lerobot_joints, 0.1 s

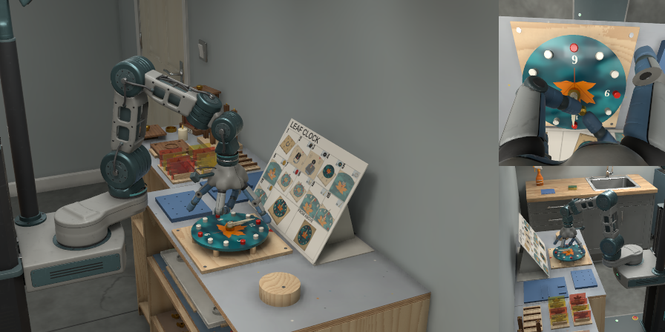R joints -24 66 1 119 0 59 -89, 443 -132 69, 0 1 -100, 67 75 0, 10, tips 0 -14 127, 114 0 146, 0 15 127, -113 0 147. Torso joints 583. Base. Camera -140 -1639 871, 37 85 -38, 92 -39 0
{"j1.pos": -24.4, "j2.pos": 65.5, "j3.pos": 1.4, "j4.pos": 119.3, "j5.pos": -0.5, "j6.pos": 59.4, "j7.pos": -88.9, "grip.pos": 6, "thumb_x.pos": 0.0, "thumb_y.pos": -14.1, "thumb_z.pos": 127.0, "index_x.pos": 113.8, "index_y.pos": 0.0, "index_z.pos": 145.8, "middle_x.pos": 0.0, "middle_y.pos": 14.5, "middle_z.pos": 126.8, "ring_x.pos": -112.7, "ring_y.pos": 0.0, "ring_z.pos": 147.3, "t1.pos": 582.8, "forward.pos": 0.0, "left.pos": 0.0, "turn_left.pos": 0.0}

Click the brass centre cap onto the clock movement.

{"j1.pos": -22.8, "j2.pos": 65.9, "j3.pos": 3.4, "j4.pos": 119.4, "j5.pos": -0.4, "j6.pos": 57.4, "j7.pos": -88.9, "grip.pos": 5, "thumb_x.pos": 0.0, "thumb_y.pos": -13.3, "thumb_z.pos": 126.5, "index_x.pos": 113.1, "index_y.pos": 0.0, "index_z.pos": 146.2, "middle_x.pos": 0.0, "middle_y.pos": 13.6, "middle_z.pos": 126.1, "ring_x.pos": -112.6, "ring_y.pos": 0.0, "ring_z.pos": 147.3, "t1.pos": 582.8, "forward.pos": 0.1, "left.pos": 0.0, "turn_left.pos": 0.0}
